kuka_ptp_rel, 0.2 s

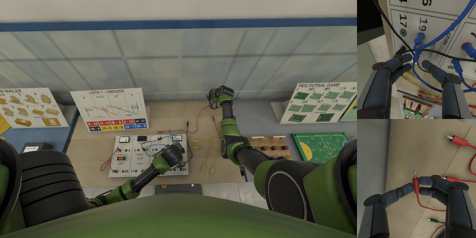R joints 5 23 63 23 -53 142, 666 -241 49, 0 0 -100, -92 -40 0, 6, tips 0 -12 129, 12 11 130, -12 11 130. L joints -51 -21 119 -17 -74 -118, 258 -18 75, -21 -24 -95, 97 6 -23, 19, tips 0 20 145, 12 -17 146, -12 -17 147. Torso joints 716. Base. Head 0 62. Camera 96 0 904, 47 0 -88, 0 -100 0

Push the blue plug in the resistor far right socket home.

R: PTP_REL {A1 -0.01, A2 0.05, A3 -0.10, A4 0.00, A5 0.05, A6 -0.01}
R: GRIP(0.0)
L: PTP_REL {A1 0.06, A2 0.01, A3 -0.03, A4 0.03, A5 0.03, A6 -0.05}
L: GRIP(20.2)
L: SET_thumb({thumb_x 0.0, thumb_y -1.4, thumb_z 0.1})
